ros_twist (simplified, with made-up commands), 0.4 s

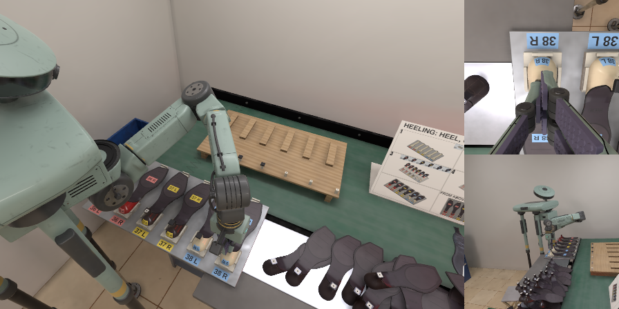R 374 -327 126, 0 -1 -100, -30 95 -1, 0. Base. Camera 143 -523 783, 54 47 -70, 68 -73 3

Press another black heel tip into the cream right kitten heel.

twist: {linear: {x: 0.000, y: -0.001, z: -0.033}, angular: {x: 0.00, y: 0.00, z: 0.00}}
gripper: {position: 0.000}
cmd_vel: {linear: {x: 0.000, y: 0.000}, angular: {z: 0.000}}
